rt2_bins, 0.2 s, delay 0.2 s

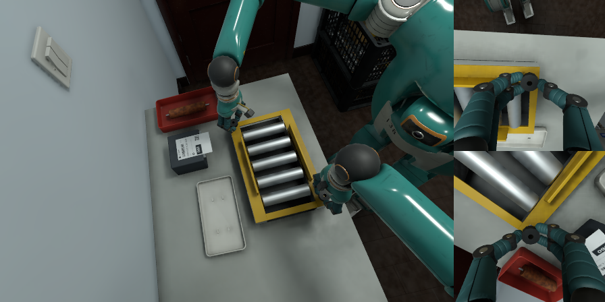R 476 -342 891, -1 -1 -100, 93 36 -1, 19, tips 0 -18 145, 12 18 146, -12 18 146. L 401 0 894, 0 1 -100, 34 94 1, 19, tips 0 20 145, 12 -18 146, -12 -14 146. Base. Camera 634 30 1547, -12 -41 -90, -84 52 -13

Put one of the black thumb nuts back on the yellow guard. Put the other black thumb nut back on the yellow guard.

0 128 128 124 128 128 128 247 128 128 128 128 128 128 128 128 128 128 128 123 128 128 128 246 128 128 128 128 128 128 128 128 128 128 128 128
